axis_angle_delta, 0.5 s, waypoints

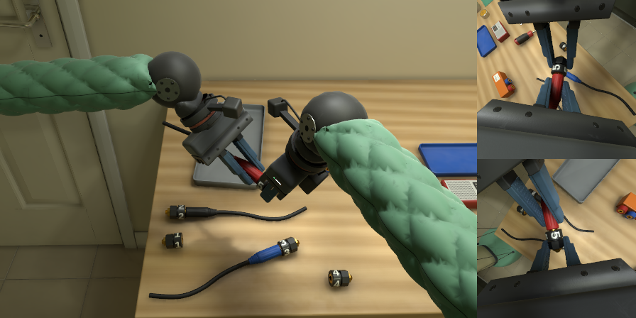R 663 -465 997, 25 34 -91, 85 -53 3, 26. L 690 -420 1003, -10 -64 -76, -77 54 -35, 20. Camera 143 -489 1545, 72 12 -68, 17 -98 1

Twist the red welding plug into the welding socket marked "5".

right position: 0.1 0.1 -0.1; rotation: -0.49 -0.08 -0.87 0.5; gripper: 0.0
left position: -0.1 0.0 0.1; rotation: -0.54 -0.83 -0.14 21.9; gripper: 0.0
